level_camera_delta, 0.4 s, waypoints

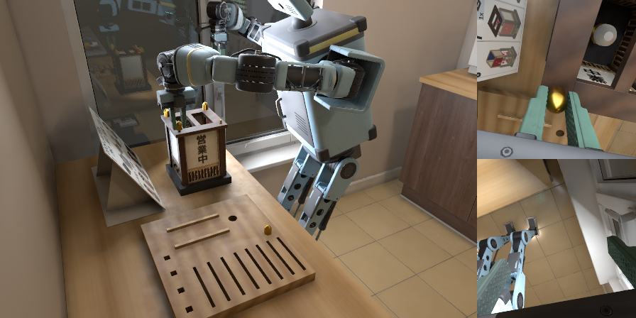R -92 411 1637, 0 100 0, -31 0 95, 110. L -204 491 1103, 0 100 0, 90 0 44, 21. Base. Camera 757, -1 49 87, 100 1 0

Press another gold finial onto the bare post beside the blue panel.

R500500500 L500510500500500500479 B500500500
